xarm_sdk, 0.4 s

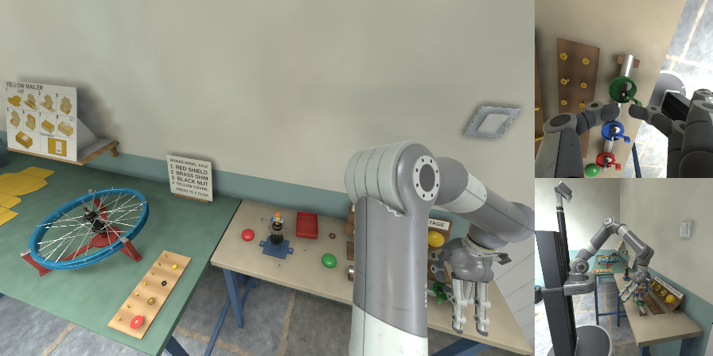R 435 -273 84, -7 0 -100, -99 -11 7, 13, tips 0 -19 158, 30 116 164, 0 17 161, -30 118 162. Base. Camera 24 175 735, 76 17 -62, 22 -98 0
arm.set_servo_cartesian([435.1, -272.8, 83.6, 176.0, 0.3, -83.6])
arm.set_gripper_position(71)
arm.move_thumb(0.0, -18.6, 157.5)
arm.move_index(30.3, 116.4, 164.0)
arm.move_middle(0.0, 17.4, 160.7)
arm.move_ring(-30.3, 118.4, 162.1)
base.move(0.0, 0.0, 0.0)

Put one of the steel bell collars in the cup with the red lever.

arm.set_servo_cartesian([424.4, -225.6, 90.3, 175.7, 1.3, -43.4])
arm.set_gripper_position(72)
arm.move_thumb(0.0, -18.2, 157.7)
arm.move_index(30.3, 124.5, 157.6)
arm.move_middle(0.0, 17.1, 159.7)
arm.move_ring(-30.3, 123.5, 157.7)
